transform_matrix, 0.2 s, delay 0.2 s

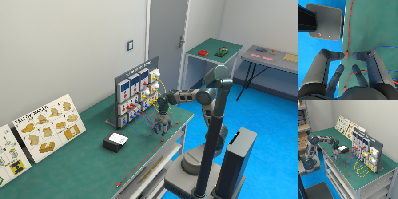R 381 -124 101, 0 -1 -100, 81 -59 0, 40, tips 0 -28 157, 28 0 158, 0 30 157, -30 0 158. Base. Camera -319 1044 1214, 49 -69 -53, -80 -60 4
matrix: 0.589 0.808 -0.002 0.381 0.808 -0.589 -0.010 -0.124 -0.010 0.005 -1.000 0.101; gripper: 0.040; thumb: 0.000 -0.028 0.157; index: 0.028 0.000 0.158; middle: 0.000 0.030 0.157; ring: -0.030 0.000 0.158
base: 0.000 0.000 0.000

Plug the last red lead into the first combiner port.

matrix: 0.685 0.728 0.003 0.380 0.728 -0.685 0.016 -0.124 0.013 -0.009 -1.000 0.066; thumb: 0.000 -0.029 0.157; middle: 0.000 0.031 0.158
